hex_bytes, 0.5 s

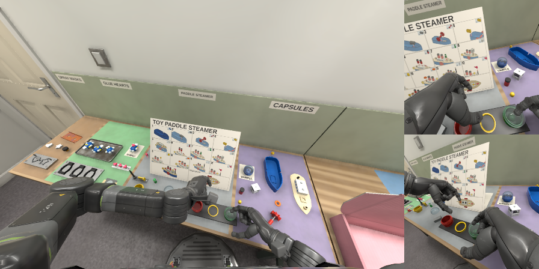R 120 603 125, -74 67 6, 6 -2 100, 40, tips 15 9 125, 13 84 126, 6 43 74, -10 40 66, -21 39 60. L 31 580 223, 44 90 -2, -5 0 -100, 40, tips 15 -9 124, 15 -84 125, 7 -44 74, -10 -41 66, -21 -39 60. Base. Head -1 46. Camera 676, 0 72 70, 100 0 0

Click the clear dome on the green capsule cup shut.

8748957A07EB81F7E2949800800800857811801800800800800800800800800800804803802800800800956800800800800800800800800800800800800800800800800800800800800
